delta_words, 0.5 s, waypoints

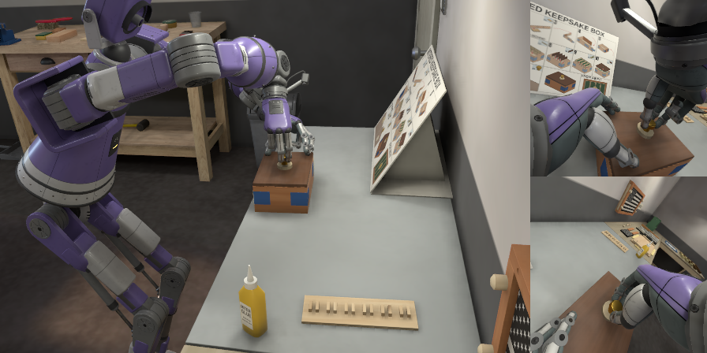R 14 532 1139, 0 100 1, 2 1 -100, 17, tips 14 30 124, 24 62 125, 6 62 125, -10 43 56. L 24 554 1206, -10 61 -79, -98 7 17, 86, tips 19 3 125, 24 -98 126, 9 -99 125, -10 -41 65. Base. Camera 1507, -3 46 89, 100 6 0

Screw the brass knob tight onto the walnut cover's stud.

R right 1 ccw 5 open 4t500498500i500503500m500502500r500500500 L down 5 away 1 tipaway 1 tipleft 1 open 1t496501500i500501500m497502500r500500500 B500500500
